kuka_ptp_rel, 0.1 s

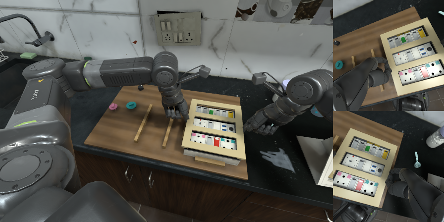R joints 87 14 -85 78 88 -81 56, 468 33 99, -56 9 -82, 82 21 -54, 0, tips 33 78 95, 29 110 121, 5 40 64, -10 38 59, -22 38 55. L joints 76 66 -74 122 81 -84 95, 380 230 100, -31 -48 -82, -70 -47 54, 0, tips 33 -78 95, 29 -110 122, 6 -40 64, -10 -37 59, -22 -37 55. Torso joints 306. Base. Head 38 44. Camera 72 52 539, 54 44 -72, 61 -79 -2

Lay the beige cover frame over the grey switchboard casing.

; hold
